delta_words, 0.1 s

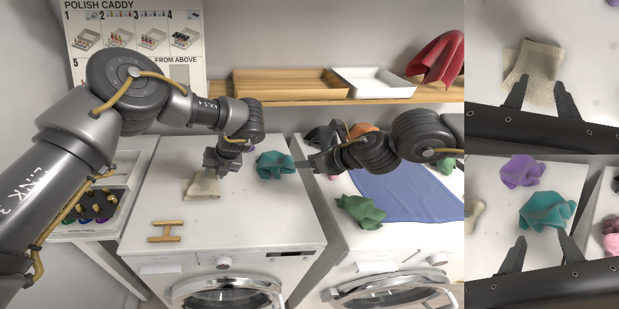R 229 419 445, -38 70 61, 85 0 53, 51. L -61 484 451, -32 91 25, 95 31 9, 42. Base. Head -3 41. Camera 557, 0 66 75, 100 0 0

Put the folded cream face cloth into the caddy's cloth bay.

R left 1 L left 17 up 19 near 2 tipright 6 open 5 E500500
